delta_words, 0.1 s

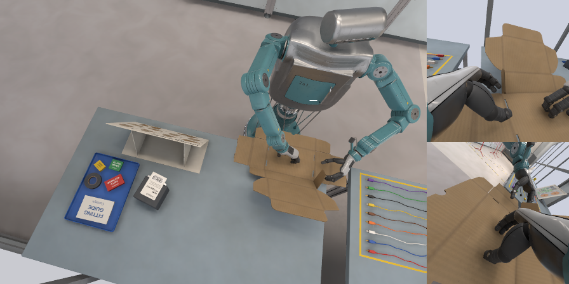R 416 1178 423, 0 100 0, 95 0 -32, 55, tips 15 12 124, 21 81 126, 4 82 125. L 589 1142 350, -79 61 7, 10 1 100, 55, tips 15 -12 124, 22 -81 125, 4 -82 125. Base. Camera 2056, 3 92 40, 100 -3 0

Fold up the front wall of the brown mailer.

R left 1 down 11 away 1 tipaway 0 open 3t499500499i500504501m500503501 L down 1 near 1 tipaway 0 open 1t500500500i500501500 B500500500
